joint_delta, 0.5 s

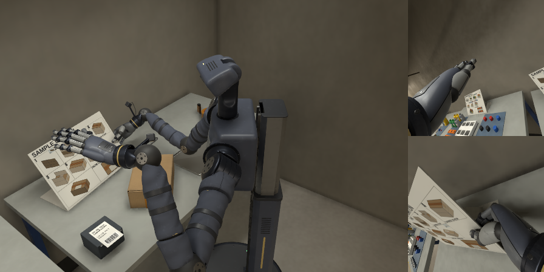R joints 28 16 30 77 54 -81 43, 638 -356 127, 33 91 -23, 78 -40 -48, 0, tips 15 37 123, 21 50 124, 4 50 124, -12 49 122, -28 49 109. L joints 38 70 13 133 65 -68 33, 470 309 505, 73 -16 -67, -65 14 -74, 29, tips 55 -104 74, 26 -143 97, 4 -153 102, -17 -145 97, -40 -123 85. Torso joints 655. Base. Camera 63 1085 1088, 6 -84 -54, -100 -6 -2

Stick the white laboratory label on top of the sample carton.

R447473515587488498544500t502514495i499493497m500497499r500497499l501499500 L499500501500500500500499t500500500i500501500m500501501r499500501l500500500 B500500500
